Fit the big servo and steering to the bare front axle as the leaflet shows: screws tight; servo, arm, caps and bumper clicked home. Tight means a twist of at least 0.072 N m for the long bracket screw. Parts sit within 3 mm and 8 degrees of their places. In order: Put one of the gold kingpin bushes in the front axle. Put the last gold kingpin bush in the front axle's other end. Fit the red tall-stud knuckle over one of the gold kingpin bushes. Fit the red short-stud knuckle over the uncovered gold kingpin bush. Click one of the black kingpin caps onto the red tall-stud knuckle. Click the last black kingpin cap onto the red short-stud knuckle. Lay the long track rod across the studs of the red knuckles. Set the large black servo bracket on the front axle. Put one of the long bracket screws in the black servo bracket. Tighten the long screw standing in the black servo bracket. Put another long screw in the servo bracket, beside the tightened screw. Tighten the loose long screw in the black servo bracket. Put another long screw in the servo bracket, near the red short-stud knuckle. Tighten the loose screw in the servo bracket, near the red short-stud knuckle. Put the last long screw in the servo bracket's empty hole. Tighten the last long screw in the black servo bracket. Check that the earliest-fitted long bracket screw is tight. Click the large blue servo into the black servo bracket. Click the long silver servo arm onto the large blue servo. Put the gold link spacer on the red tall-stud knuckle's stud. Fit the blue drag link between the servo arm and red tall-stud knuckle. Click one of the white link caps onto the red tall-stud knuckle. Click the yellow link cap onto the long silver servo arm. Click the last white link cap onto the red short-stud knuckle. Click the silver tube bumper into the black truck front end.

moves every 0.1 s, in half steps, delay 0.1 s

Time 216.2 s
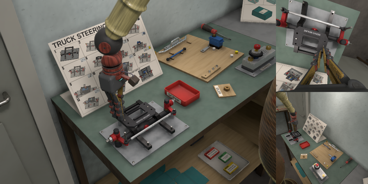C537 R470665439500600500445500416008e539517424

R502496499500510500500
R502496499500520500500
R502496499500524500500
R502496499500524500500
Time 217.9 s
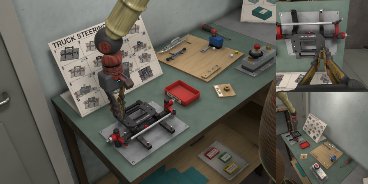C537 R470665439500600500422500438007e539517424

hold
R504496499
hold
hold
R504496499501502502510
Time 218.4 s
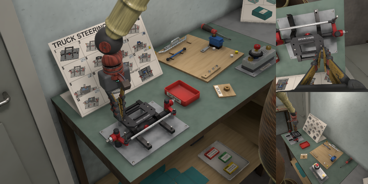C537 R470665439500600500416500446007e539517424

R504496501501502502505
R504496501500502500500
R504496499500494500500
R501496497500452500500
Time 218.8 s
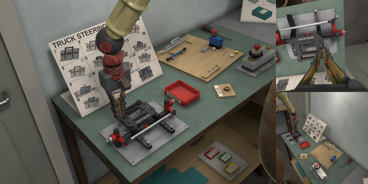C537 R471665439500600500415500447011e539517424

R501498496500416500483
R499498496500434500500
R504496499500474500500
hold
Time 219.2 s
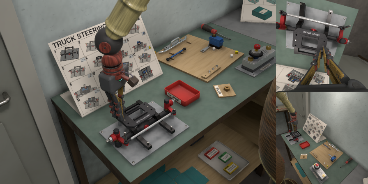C537 R470665439500600500443500418008e539517424

hold
hold
hold
hold
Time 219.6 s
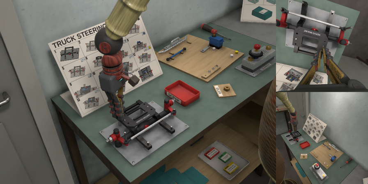C537 R470665439500600500445500417007e539517424

R504496501500510500500
R504496501500520500500
R504496501500524500500
R504496501500524500500
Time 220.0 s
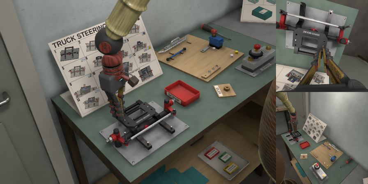C537 R470665439500600500439500420007e539517424

R504496501500518500500
R503496501500512500500
R503496501500508500500
R503496501500508500500
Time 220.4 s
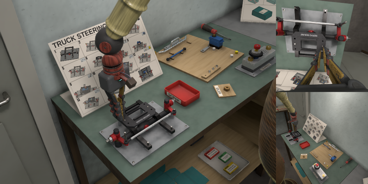C537 R470665439500600500430500429007e539517424

R503496501500508500500
R503496501502510499500
R504496501502510499500
R504496501501508502500
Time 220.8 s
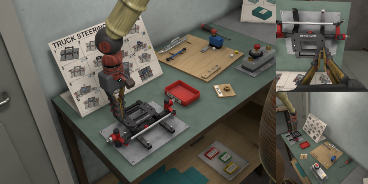C537 R470665439500600500425500434007e539517424

R504496501501508502500
R504496501500508500500
R504496501500508500500
R504496501500510500500
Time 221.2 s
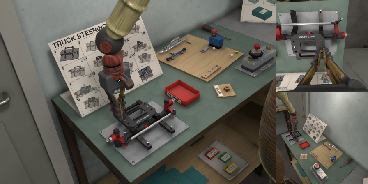C537 R470665439500600500422500438007e539517424

R504496501502514499500
R504496501502520499500
R504496501500524500500
R504496501500524500500
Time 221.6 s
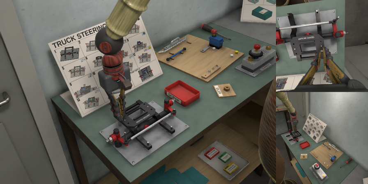C537 R470665439500600500416500446007e539517424

R504496501500524500500
R504496501500522500500
R504496501500514500500
hold
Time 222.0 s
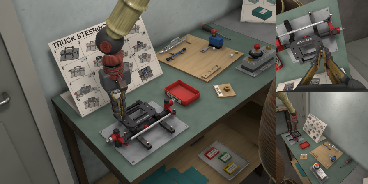C537 R471665439500600500408500461007e539517424

hold
R504496501502502499510
R504496501502502499505
R504496501500502500500
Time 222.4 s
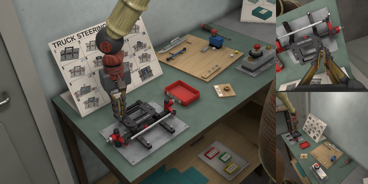C537 R471665439500600500407500463007e539517424

R502496499500496500500
R499496498500466500500
R499496496500434500500
R501496496500418500500
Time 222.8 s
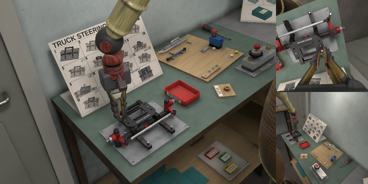C537 R471665439500600500411500455012e539517424

R501496496500420500488
R501496497500450500500
hold
R504496499501498502500
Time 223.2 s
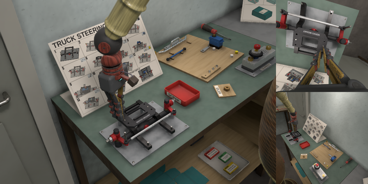C537 R470665439500600500444500417008e539517424

hold
R504496499500500500500
hold
hold
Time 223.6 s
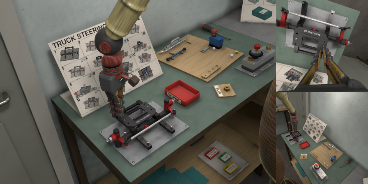C537 R470665439500600500445500417007e539517424

R504496501500510500500
R504496501500518500500
R504496501500524500500
R504496501500524500500
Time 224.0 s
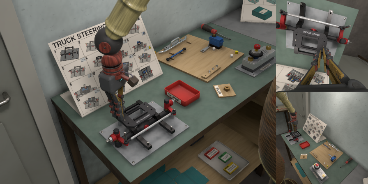C537 R470665439500600500440500420007e539517424

R503496501500518500500
R503496501500512500500
R503496501500508500500
R503496501500508500500
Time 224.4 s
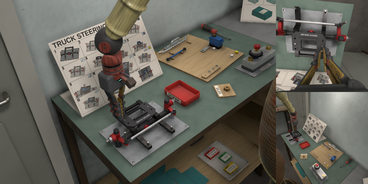C537 R470665439500600500430500429007e539517424

R503496501501508502500
R503496501501510502500
R503496501500510500500
R503496501502508499500
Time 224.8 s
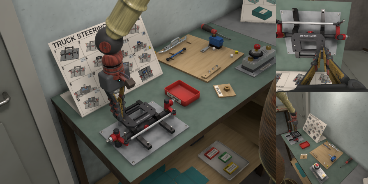C537 R470665439500600500425500434007e539517424

R503496501502508499500
R503496501501508502500
R504496501501508502500
R504496501500510500500
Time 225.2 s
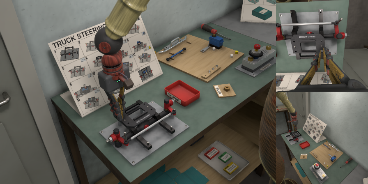C537 R470665439500600500422500437007e539517424

R504496501500514500500
R504496501500520500500
R504496501502524499500
R504496501502524499500
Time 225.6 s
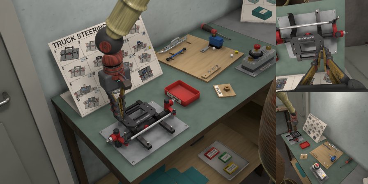C537 R470665439500600500415500448007e539517424

R504496501500524500500
R504496501500522500500
R504496501500514500500
hold
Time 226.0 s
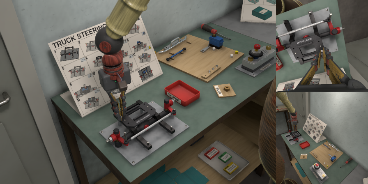C537 R471665439500600500407500462007e539517424

hold
R504496499500502500510
R504496499500502500505
hold
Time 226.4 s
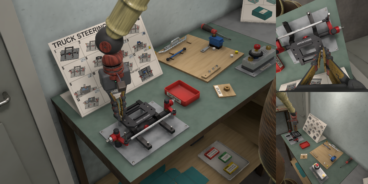C537 R471665439500600500407500464007e539517424

R502496499500496500500
R499496498501466502500
R499498498501434502500
R501498496500418500500
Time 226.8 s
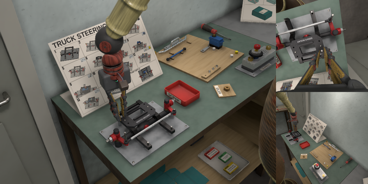C537 R470665439500600500418500443012e539517424

R501496496500422500488
R499496498500450500500
R502496499
hold
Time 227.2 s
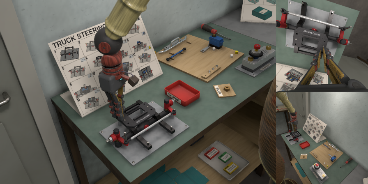C537 R470665439500600500445500417008e539517424

hold
hold
hold
hold
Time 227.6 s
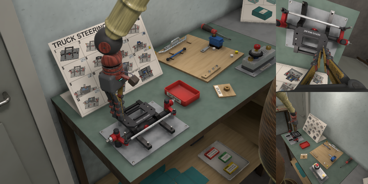C537 R470665439500600500445500417007e539517424

R502496499500510500500
R503496501500518500500
R504496501500522500500
R504496501501524502500
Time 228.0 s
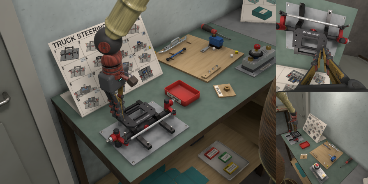C537 R470665439500600500438500421007e539517424

R504496501503518501500
R504496499500512500500
R504496499500510500500
R504496499500508500500
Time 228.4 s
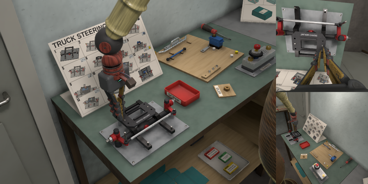C537 R470665439500600500429500430007e539517424

R504496499500508500500
R504496499500510500500
R504496501500516500500
R504496501500520500500
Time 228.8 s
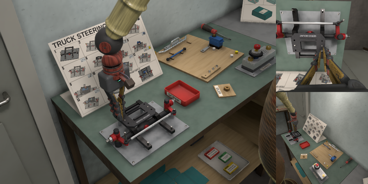C537 R470665439500600500425500434007e539517424

R503496501500516500500
R502496499500512500500
R502496499500510500500
R502496499500508500500
